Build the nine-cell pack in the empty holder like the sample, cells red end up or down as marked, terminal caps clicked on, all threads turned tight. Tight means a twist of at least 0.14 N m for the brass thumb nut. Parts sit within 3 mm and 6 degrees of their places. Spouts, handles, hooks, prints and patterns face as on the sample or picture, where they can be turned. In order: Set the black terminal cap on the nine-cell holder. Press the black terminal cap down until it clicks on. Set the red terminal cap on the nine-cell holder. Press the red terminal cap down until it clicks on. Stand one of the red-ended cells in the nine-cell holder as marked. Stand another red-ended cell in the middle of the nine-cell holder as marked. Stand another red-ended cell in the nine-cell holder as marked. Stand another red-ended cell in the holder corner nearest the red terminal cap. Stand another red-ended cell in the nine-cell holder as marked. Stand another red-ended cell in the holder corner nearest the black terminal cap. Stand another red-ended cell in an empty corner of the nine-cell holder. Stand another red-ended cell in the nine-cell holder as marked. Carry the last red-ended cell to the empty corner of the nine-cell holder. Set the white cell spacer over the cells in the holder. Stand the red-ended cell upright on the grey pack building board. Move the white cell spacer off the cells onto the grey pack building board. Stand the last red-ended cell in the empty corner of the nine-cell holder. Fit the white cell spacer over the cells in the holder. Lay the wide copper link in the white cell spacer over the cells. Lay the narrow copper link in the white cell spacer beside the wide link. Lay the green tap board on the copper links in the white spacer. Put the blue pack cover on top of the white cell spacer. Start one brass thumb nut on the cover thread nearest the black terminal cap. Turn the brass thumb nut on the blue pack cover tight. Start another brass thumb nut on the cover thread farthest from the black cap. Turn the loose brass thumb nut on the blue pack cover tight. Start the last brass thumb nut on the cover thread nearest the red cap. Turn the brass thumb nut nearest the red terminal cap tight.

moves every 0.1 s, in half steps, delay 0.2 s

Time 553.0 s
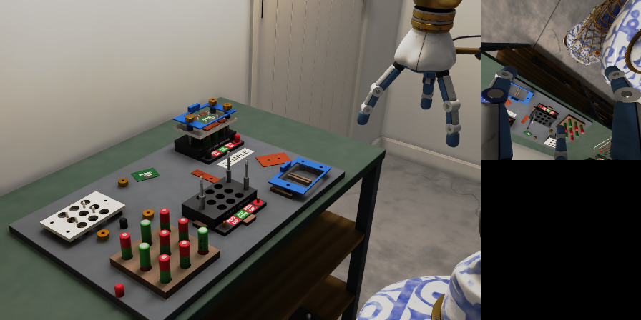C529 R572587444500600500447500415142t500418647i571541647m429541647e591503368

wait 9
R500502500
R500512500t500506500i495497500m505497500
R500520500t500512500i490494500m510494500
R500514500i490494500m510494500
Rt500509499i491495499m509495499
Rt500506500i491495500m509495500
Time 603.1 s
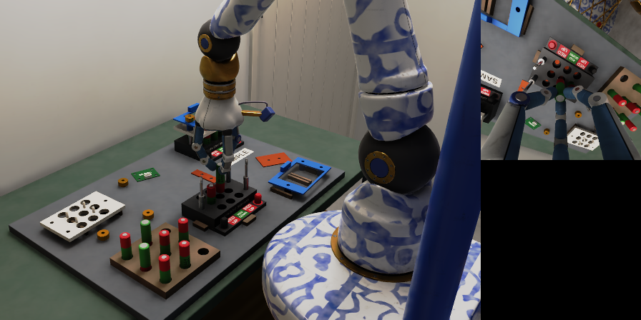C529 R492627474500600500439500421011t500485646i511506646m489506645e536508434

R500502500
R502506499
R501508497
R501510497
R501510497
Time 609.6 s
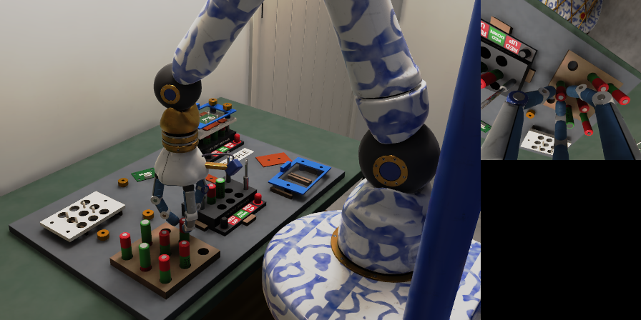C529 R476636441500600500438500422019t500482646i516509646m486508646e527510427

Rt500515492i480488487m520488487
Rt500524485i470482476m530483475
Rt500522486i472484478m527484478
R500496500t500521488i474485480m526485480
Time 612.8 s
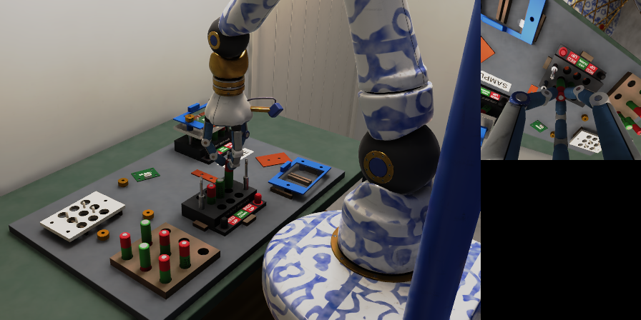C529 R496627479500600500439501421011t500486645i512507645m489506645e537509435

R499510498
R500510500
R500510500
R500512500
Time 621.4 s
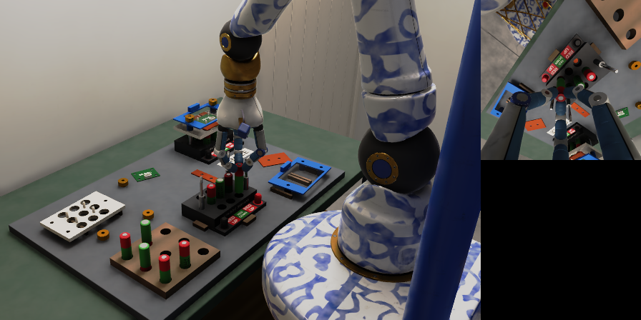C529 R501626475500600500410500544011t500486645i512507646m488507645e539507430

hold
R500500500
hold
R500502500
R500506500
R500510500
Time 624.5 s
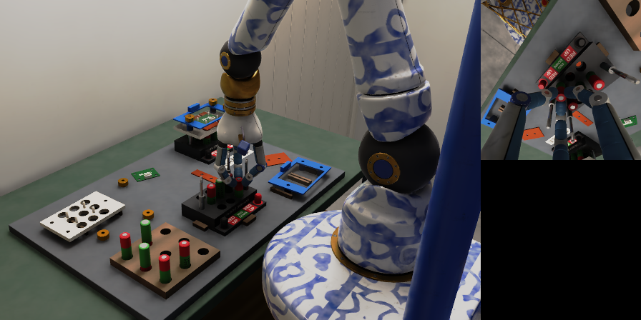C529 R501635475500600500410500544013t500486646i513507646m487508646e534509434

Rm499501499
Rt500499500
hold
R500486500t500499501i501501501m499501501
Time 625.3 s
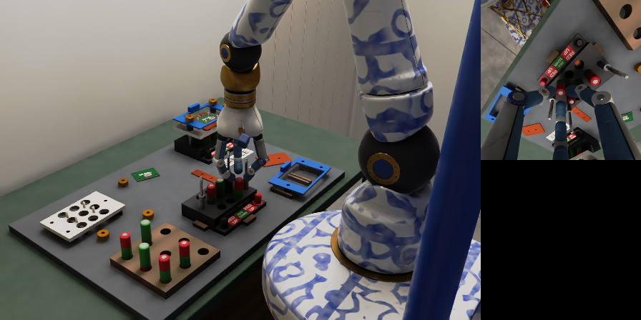C529 R500628474500600500410500544021t500481646i516509646m484509646e538507430

R428474437500502500500
R414496427
R410504425498502501500
R412506424498502501500
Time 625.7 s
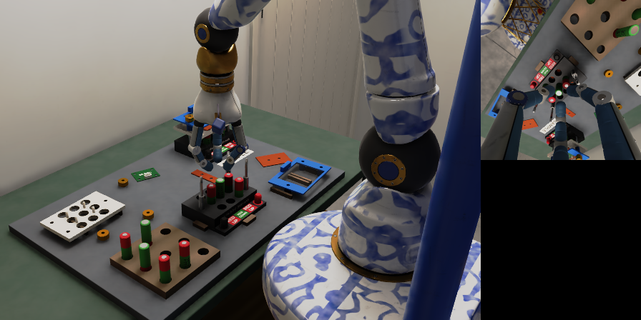C529 R488620464500600501411500545023t500481647i517510646m483509646e540506425

R412508424500502500500
R418514429500502500500
R427524436498502501500
R449528455
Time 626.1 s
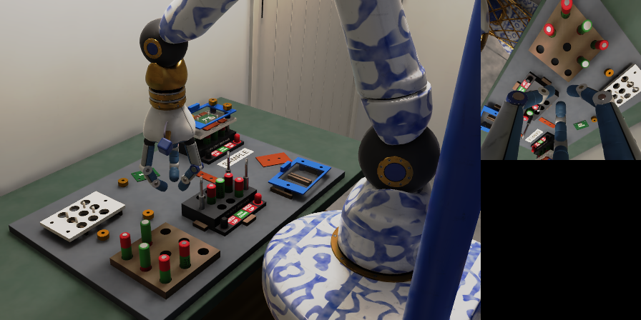C529 R469621447501600501411500547023t500481647i517510646m483509646e530508424

R474528479
R491520494
R496514498
R499508498
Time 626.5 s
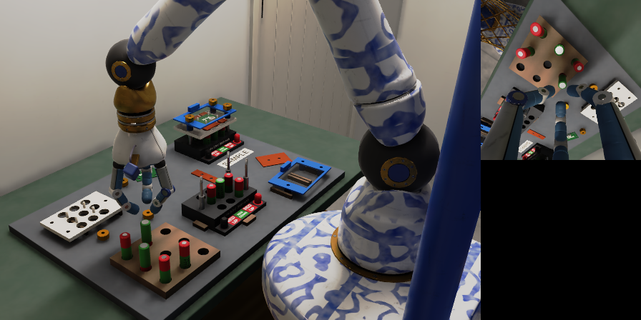C529 R460627439501600500412500547023t500481647i517510646m483509646e521512423

R500504500
hold
R500500500500502500500
hold
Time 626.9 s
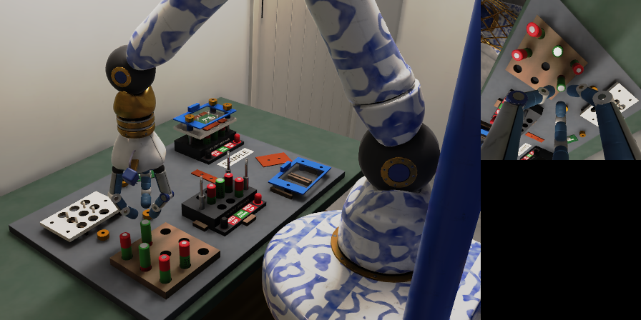C529 R459629439500600500412500547023t500481647i517510646m483509646e519513423

hold
R500516500t500498500i501501500m498501500
R500532500t500497500i502501500
R500534500m498502500
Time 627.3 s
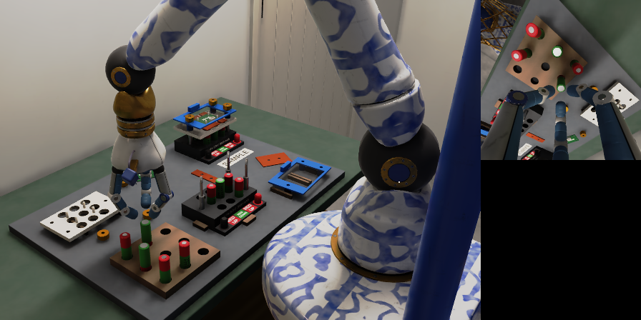C529 R459629439500600500412500548023t500481647i517510646m483509646e519513423

R502526499
R502514499
hold
hold
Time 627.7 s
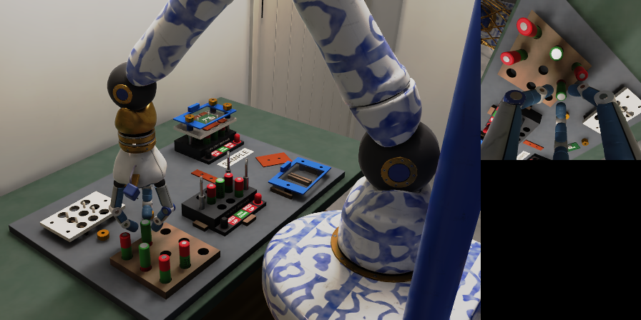C529 R459636439500600500412500548028t500478647i519511646m481511646e515515424

Rt500503500i498499500m501499500
Rt500505500i496498500m503498500
Rt500505500
R500500500t500505500i496498500m503498500
Rt500505500i496498500m503498500
Ri496498500m503498500
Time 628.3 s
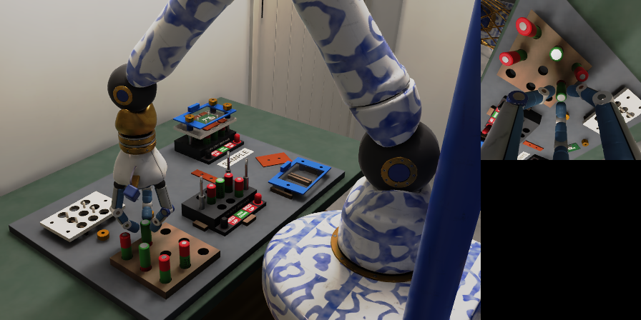C529 R459636439500600500412500548022t500482647i516509647m483510646e515515424

Rm503498500
Rt500504498i495497497m504497498
Rt500512494i485491491m514492492
Rt500518490i478487485m521488486
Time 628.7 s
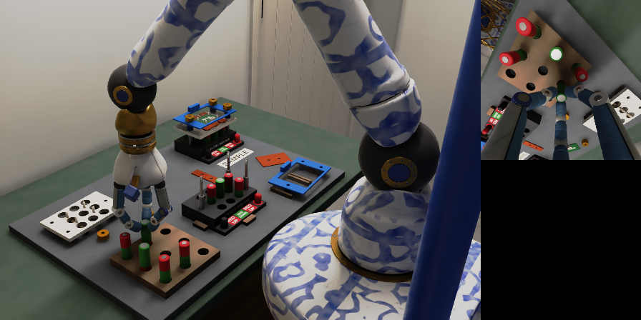C529 R459636439500600500412500548015t500486647i513508647m485509647e515515424

R500498500t500516491i481489487m519489487
R500494500t500514492i482489488m518490489
R500486500
R500472500t500514492
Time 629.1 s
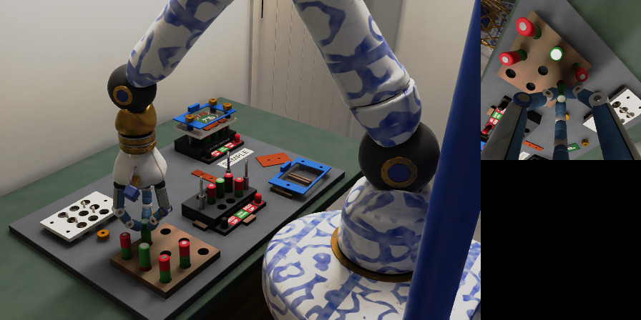C529 R459635439500600500412500548011t500488646i512507646m487508645e515515424

R502456503t500515492i481489488m519490489
R515434512
R530420524500498500500
R553428542500496500500
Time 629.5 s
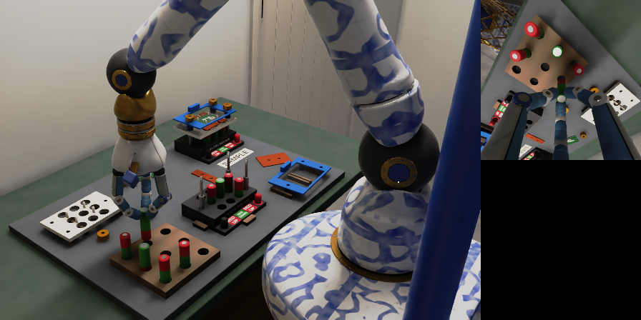C529 R460628439500600500412500548011t500488646i512507646m487508645e519513423

R573444560500494500500
R583454568499494498500
R584460570499494498500
R584462570501494497500
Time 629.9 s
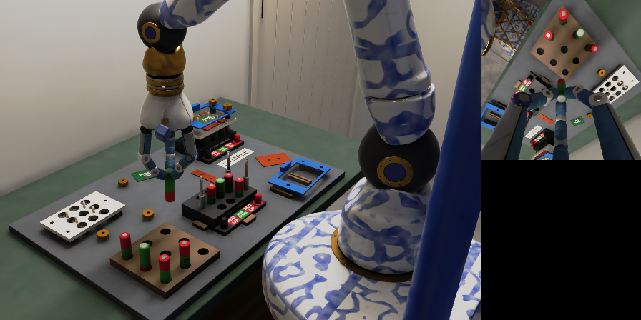C529 R472613449499600500411499545011t500488646i512507646m487508646e534507422

R583468568501494497500
R575502561502494499500
R563542552502496499500
R535574532
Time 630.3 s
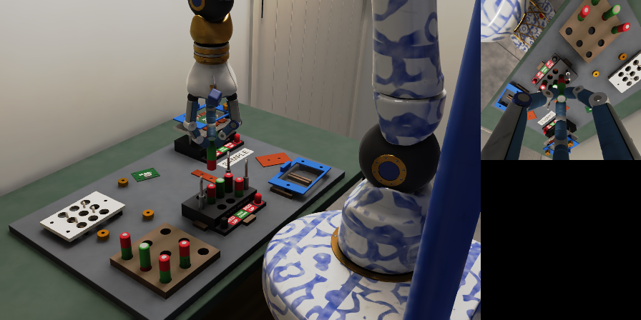C529 R490606464499600500409499541011t500488646i512507646m487508646e546504421

R512586511
R503568501
R502540499500498500500
R500520500
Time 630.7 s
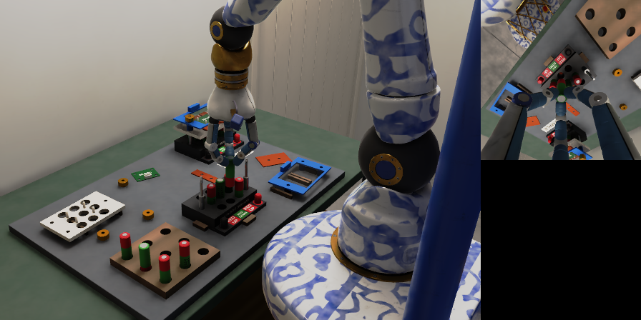C529 R497622469500600500408500540011t500488646i512507646m487508646e542505426

R500512500
R500506500
R500502500
hold
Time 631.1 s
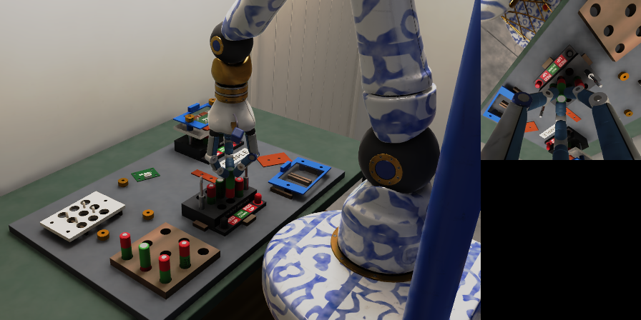C529 R497626470500600500408500539011t500488646i512507646m487508646e538507428

hold
R500500500
R501504497
R502508496
R502510496
R502510499
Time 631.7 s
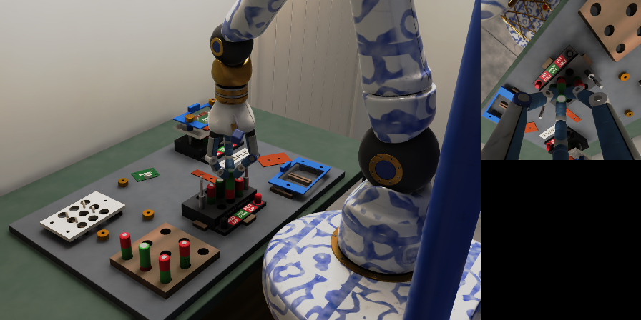C529 R497627469500600500408500539011t500488646i512507646m487508645e538507428

R500510500
R500512500
R500512500
R500510500
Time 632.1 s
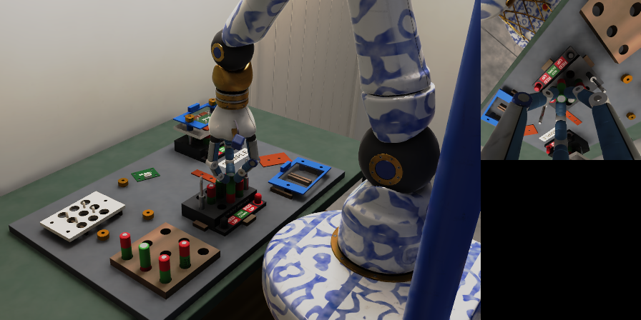C529 R497629469500600500408500539011t500488646i512507646m487508645e537507429

R500510500
R500510500
R500512500
R500512500
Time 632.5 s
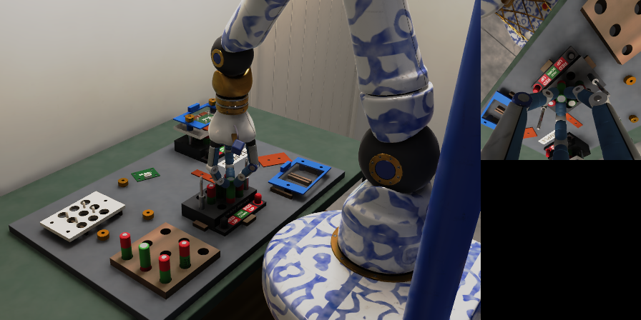C529 R497632469500600500408500539011t500488646i512507646m487508645e535508431

R500510500
R500508500
R500506500
R500500500
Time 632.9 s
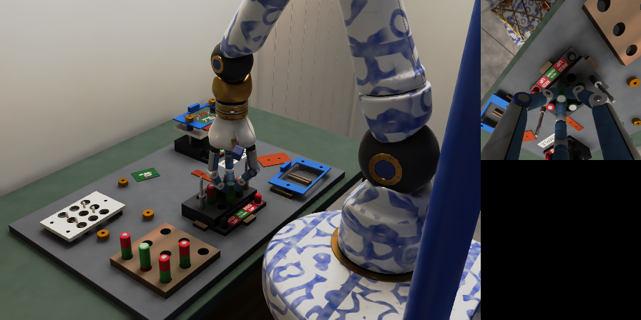C529 R497635469500600500408500539011t500488646i512507646m487508645e533509432

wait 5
Rt500513493i483490489m518491489
Rt500506497i491495495m509495495
Rt500499500i499500500m500500501
Ri501500500m499500500
Rt500499500i501501500m499501500
Rt500498500i502501500m498501500
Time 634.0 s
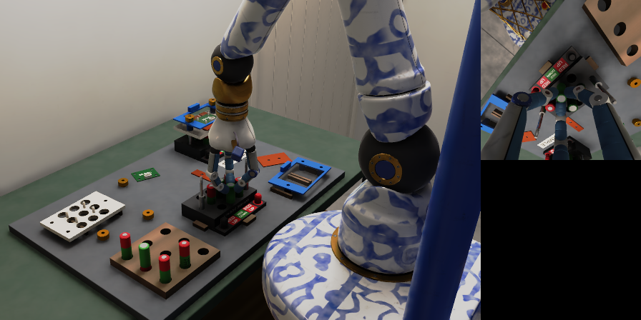C529 R497635469500600500408500539014t500486646i513508646m486508646e533509432

Rt500497500m498501500
Ri502501500m498501500
hold
Rm498501500
hold
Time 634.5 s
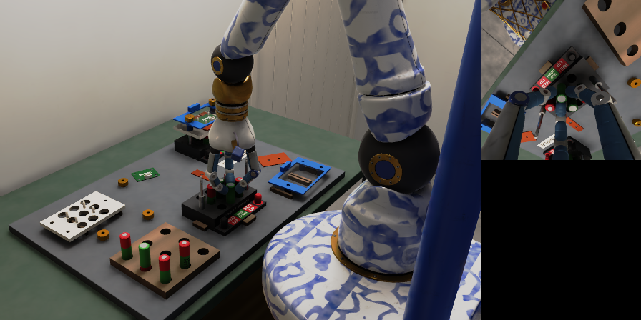C529 R497635469500600500408500539019t500483646i515509646m484509646e533509432

R500486500m498501500
R500466500
R492452481500502500500t500499500m501500500
R481448453500504500500t500498500
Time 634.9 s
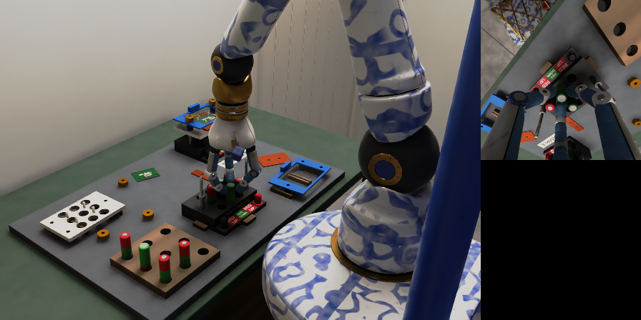C529 R497633469500600500408500539021t500483646i516509646m482510646e535508430

R467462424500504500500i501501500
R458484403500506500500
R452498393499506498500m500500501
R451502389499506498500
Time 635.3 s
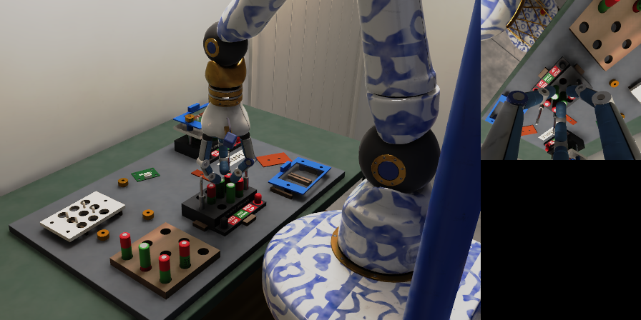C529 R493624459500600500409499541022t500481646i516509646m483510646e541505424

R453504392498508501500t500499500
R458506399498506501500
R467512424498504501500
R481520460
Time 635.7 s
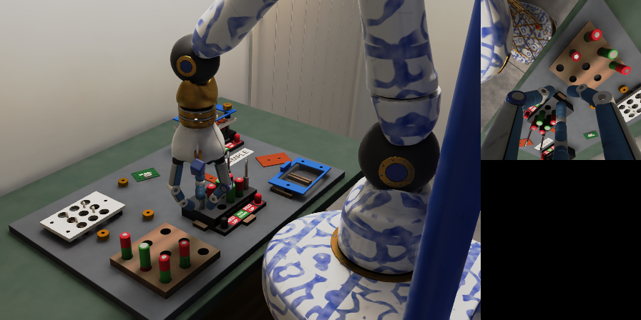C529 R483624436500600501411500546023t500481646i517510646m483510647e540505419

R492520484
R496514493
R498508497
R499504498
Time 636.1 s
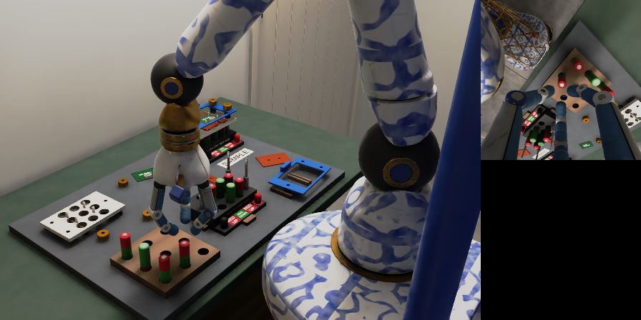C529 R478627425500600500412500547023t500480646i517510646m483510647e535506417

hold
R500500500
hold
hold
R502516499t500498500i502501500m498501500
